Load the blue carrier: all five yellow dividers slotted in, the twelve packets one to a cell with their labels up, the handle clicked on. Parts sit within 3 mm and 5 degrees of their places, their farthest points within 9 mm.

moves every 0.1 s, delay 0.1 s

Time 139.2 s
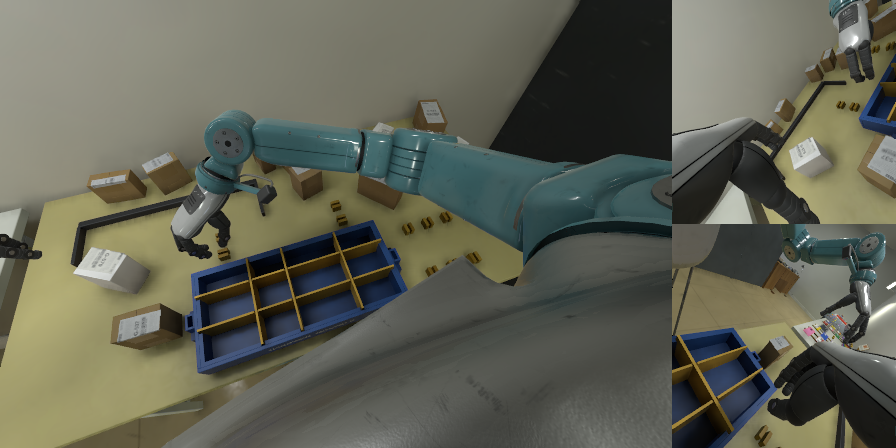C558 R445617308497600494418494443016t515531624i521563626m504562625e535577322 L382599282500600500500500400096t515512623i521394624m504394625e384575191 E469558

R511503531501515500500t500491500i500509500m500510500
R515504542501521500500t500486500i500514500m500515500
R517503546501524499500t500483500i500517500m500517500
R517504549501524499500t500482500i500518500m500517500
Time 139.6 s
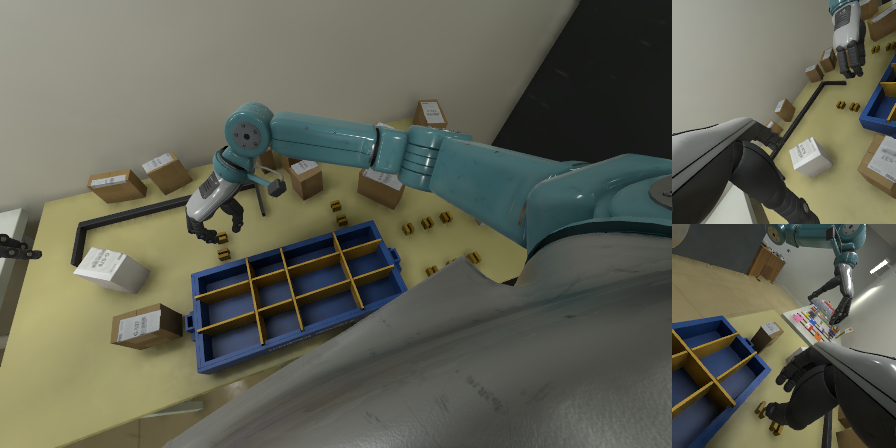C558 R450618322496600496407495464038t515521624i521574626m504574625e544577324 L382599282500600500500500400096t515512623i521394624m504394625e384576191 E469558

R517504549501524499500t500486500i500513500m500513500
R518505549501525499500
R518504550501525499500
R517504550501525499500
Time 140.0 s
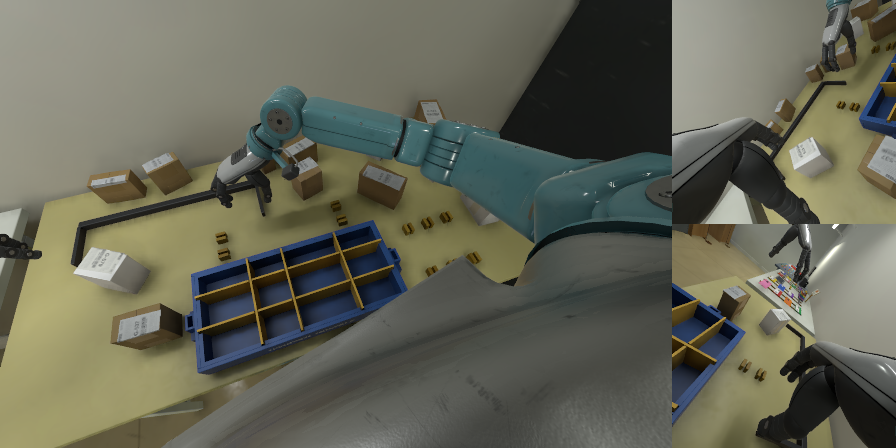C558 R458620343497600498400497500069t515505624i521589626m504589625e552577325 L382599282500600500500500400096t515512623i521394624m504394625e384576191 E469558

R517503549501525499500
R517504549500524499500
R517504549500524499500
R517504549501525499500
